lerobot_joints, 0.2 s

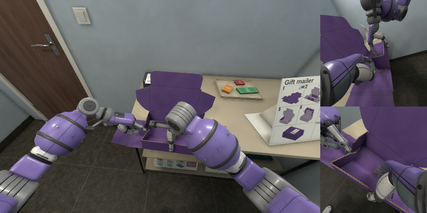R joints 54 17 -51 108 24 -105 58, 410 -18 859, -36 2 -93, 93 -5 -36, 67, tips 15 21 124, 21 105 125, 2 101 128, -12 107 122. L joints 42 37 -21 89 86 -75 -55, 449 158 852, -10 -25 -96, -33 92 -20, 0, tips 33 -78 94, 29 -108 122, 5 -40 64, -10 -38 59. Torso joints 468. Base. Camera 148 7 1358, 70 6 -72, 9 -100 0
{"right_j1.pos": 53.8, "right_j2.pos": 16.8, "right_j3.pos": -51.3, "right_j4.pos": 107.9, "right_j5.pos": 23.8, "right_j6.pos": -104.9, "right_j7.pos": 58.4, "right_grip.pos": 70, "right_thumb_x.pos": 14.7, "right_thumb_y.pos": 21.0, "right_thumb_z.pos": 124.1, "right_index_x.pos": 21.0, "right_index_y.pos": 104.9, "right_index_z.pos": 124.5, "right_middle_x.pos": 2.5, "right_middle_y.pos": 100.9, "right_middle_z.pos": 128.0, "right_ring_x.pos": -12.2, "right_ring_y.pos": 106.9, "right_ring_z.pos": 121.7, "left_j1.pos": 41.9, "left_j2.pos": 36.9, "left_j3.pos": -21.5, "left_j4.pos": 89.3, "left_j5.pos": 86.2, "left_j6.pos": -75.2, "left_j7.pos": -54.8, "left_grip.pos": 0, "left_thumb_x.pos": 32.7, "left_thumb_y.pos": -77.8, "left_thumb_z.pos": 94.2, "left_index_x.pos": 28.7, "left_index_y.pos": -108.5, "left_index_z.pos": 121.8, "left_middle_x.pos": 5.4, "left_middle_y.pos": -40.3, "left_middle_z.pos": 63.8, "left_ring_x.pos": -10.0, "left_ring_y.pos": -37.9, "left_ring_z.pos": 59.1, "t1.pos": 468.5, "forward.pos": 0.0, "left.pos": 0.0, "turn_left.pos": 0.0}

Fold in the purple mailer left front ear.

{"right_j1.pos": 53.5, "right_j2.pos": 16.6, "right_j3.pos": -50.9, "right_j4.pos": 106.1, "right_j5.pos": 25.4, "right_j6.pos": -104.8, "right_j7.pos": 57.8, "right_grip.pos": 70, "right_thumb_x.pos": 16.6, "right_thumb_y.pos": 22.1, "right_thumb_z.pos": 124.0, "right_index_x.pos": 21.8, "right_index_y.pos": 105.9, "right_index_z.pos": 124.7, "right_middle_x.pos": 2.3, "right_middle_y.pos": 102.9, "right_middle_z.pos": 128.9, "right_ring_x.pos": -12.1, "right_ring_y.pos": 106.1, "right_ring_z.pos": 121.7, "left_j1.pos": 48.0, "left_j2.pos": 33.3, "left_j3.pos": -27.3, "left_j4.pos": 86.8, "left_j5.pos": 84.8, "left_j6.pos": -81.2, "left_j7.pos": -51.4, "left_grip.pos": 0, "left_thumb_x.pos": 32.8, "left_thumb_y.pos": -77.7, "left_thumb_z.pos": 94.1, "left_index_x.pos": 29.0, "left_index_y.pos": -110.0, "left_index_z.pos": 121.3, "left_middle_x.pos": 5.3, "left_middle_y.pos": -40.3, "left_middle_z.pos": 63.7, "left_ring_x.pos": -9.9, "left_ring_y.pos": -37.6, "left_ring_z.pos": 58.8, "t1.pos": 467.9, "forward.pos": -0.1, "left.pos": 0.0, "turn_left.pos": 0.0}
